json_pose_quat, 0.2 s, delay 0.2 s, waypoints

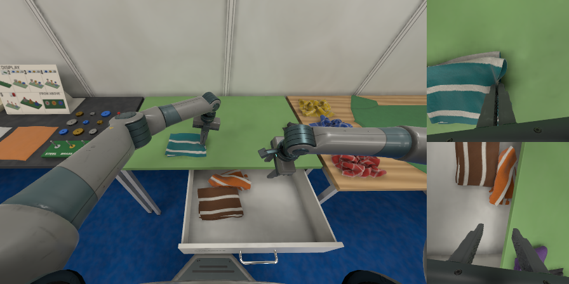R 498 -237 897, 26 0 -97, 97 1 26, 60. L 718 59 820, 0 18 -98, 1 -98 -18, 3. Base. Head 0 48. Camera 135 -2 1469, 67 0 -75, 0 -100 0
{"right": {"position": [0.498, -0.237, 0.897], "rotation": [0.092, 0.697, 0.705, 0.092], "gripper": 0.060}, "left": {"position": [0.718, 0.059, 0.820], "rotation": [0.091, -0.996, -0.003, -0.002], "gripper": 0.003}, "base": [0.000, 0.000, 0.000], "head": [0.001, 0.838]}

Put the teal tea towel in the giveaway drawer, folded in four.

{"left": {"position": [0.718, 0.059, 0.825], "rotation": [0.088, -0.996, -0.003, -0.002], "gripper": 0.005}, "head": [0.004, 0.837]}
